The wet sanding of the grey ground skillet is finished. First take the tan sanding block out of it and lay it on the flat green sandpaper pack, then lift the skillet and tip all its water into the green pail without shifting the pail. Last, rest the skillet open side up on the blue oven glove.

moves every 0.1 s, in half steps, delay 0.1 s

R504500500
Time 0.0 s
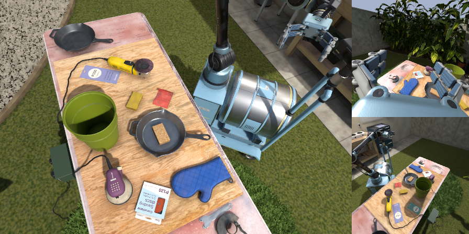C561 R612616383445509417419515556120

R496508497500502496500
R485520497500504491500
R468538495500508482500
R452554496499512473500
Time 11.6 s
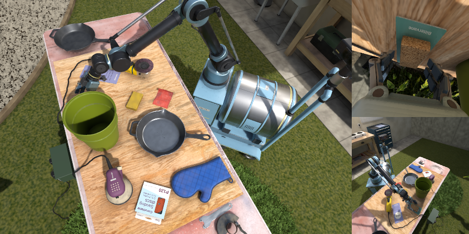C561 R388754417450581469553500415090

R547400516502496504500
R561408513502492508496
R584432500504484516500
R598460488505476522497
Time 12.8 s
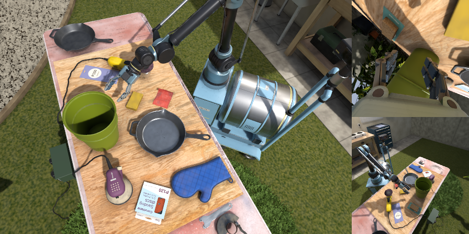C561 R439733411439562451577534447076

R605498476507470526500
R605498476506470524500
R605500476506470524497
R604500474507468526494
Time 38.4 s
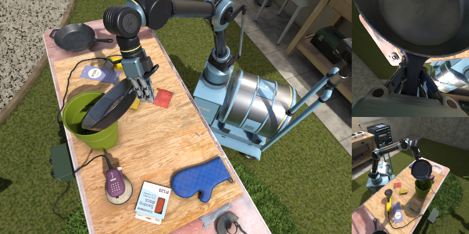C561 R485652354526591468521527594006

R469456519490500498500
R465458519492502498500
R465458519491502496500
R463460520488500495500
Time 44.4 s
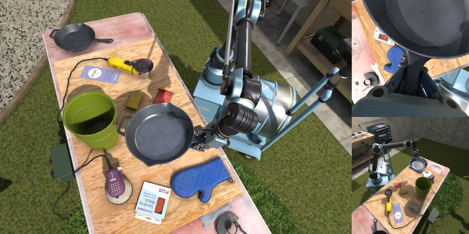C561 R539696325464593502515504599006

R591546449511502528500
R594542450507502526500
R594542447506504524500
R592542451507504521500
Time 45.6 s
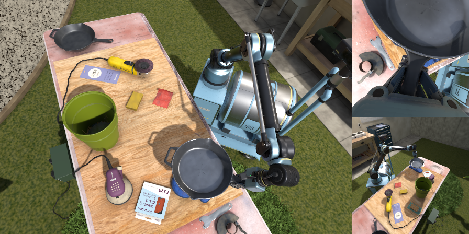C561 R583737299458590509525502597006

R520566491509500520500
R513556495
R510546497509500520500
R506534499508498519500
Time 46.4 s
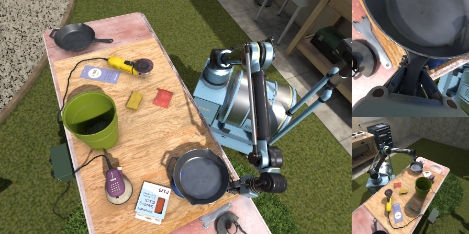C561 R587759297463593507525502597006

R511498499503500494500
R514498497500500482500
R517498493498500474500
R519498492494500472500
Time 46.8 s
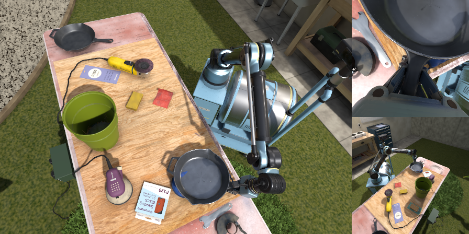C561 R588760297469595508525500597006

R519498492491498471500
R518496495491498471500
R515496494490496473500
R513496495493496479500
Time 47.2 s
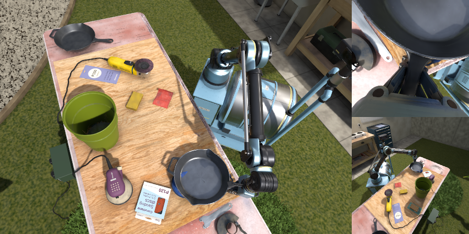C561 R591761296488599505526499596005

R511510494491496480540
R507510496492496486500
hold
hold
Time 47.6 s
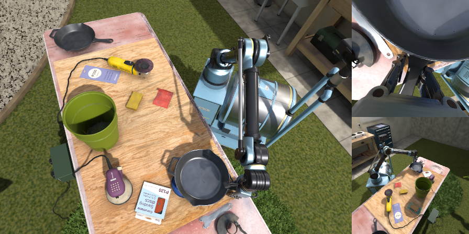C561 R592762295499600501525500597042

hold
hold
hold
hold
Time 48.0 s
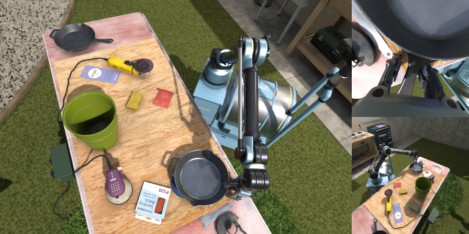C561 R592762295499600500525500597048

R501500502
hold
R500500500
hold
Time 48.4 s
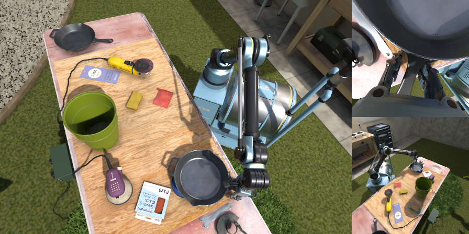C561 R592762296499600500525500597048

hold
hold
hold
hold
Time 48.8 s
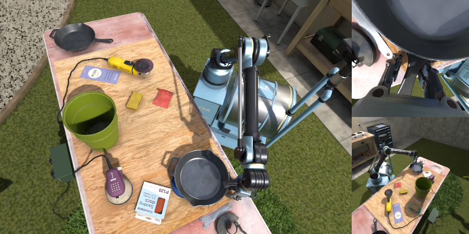C561 R592762296499600500525500597048

hold
hold
hold
hold
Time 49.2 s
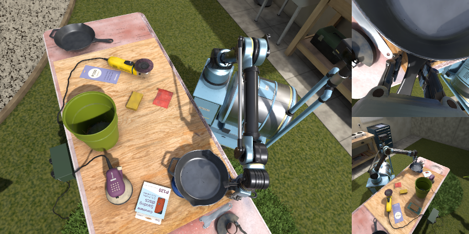C561 R592762296499600500525500597048

hold
hold
hold
hold
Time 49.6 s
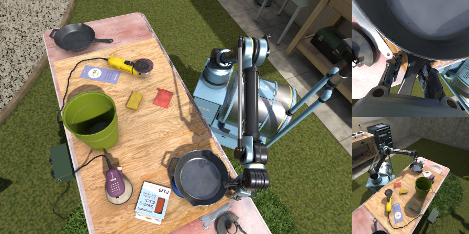C561 R592762296499600500525500597048

hold
hold
R502480499
R502454499500500500504
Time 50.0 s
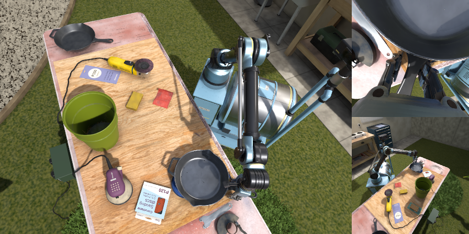C561 R592762296499600500525500597048

R502422499
R503402501500500500509
R502390508494500501500
R502392517484500500513
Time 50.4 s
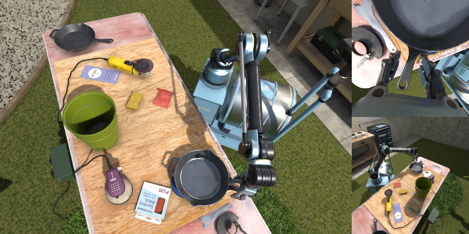C561 R592749296499600500525500597060

R501412531470500500500
R501434540462500502514
R502450546460500501500
R505458543462500500507
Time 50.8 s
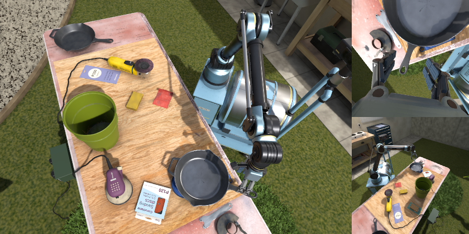C561 R592729302498598480525520595085

R503468535470500500500
R503476523480500501500
R501488511489500501500
hold
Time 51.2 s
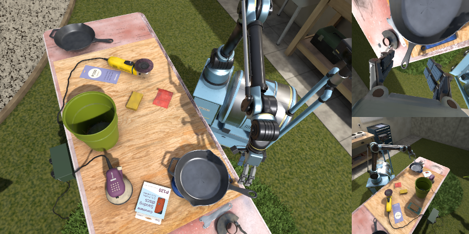C561 R592723308498593462525537590090

R502500499
hold
hold
hold
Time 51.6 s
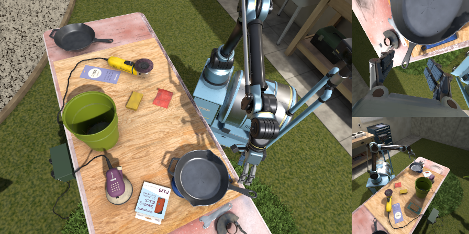C561 R592723309498592461524538589090

hold
hold
hold
hold
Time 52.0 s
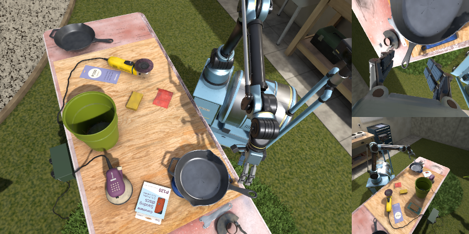C561 R592723309498592461524538589090

hold
hold
hold
hold
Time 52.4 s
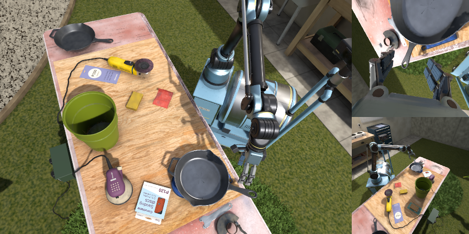C561 R592723309498592461524538589090

hold
hold
hold
hold
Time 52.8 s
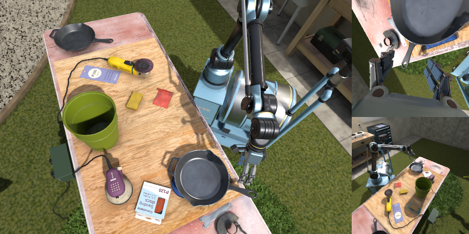C561 R592723309498592461524538589090

hold
hold
hold
hold
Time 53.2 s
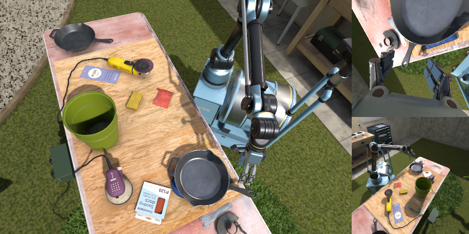C561 R592723309498592461524538589090

done
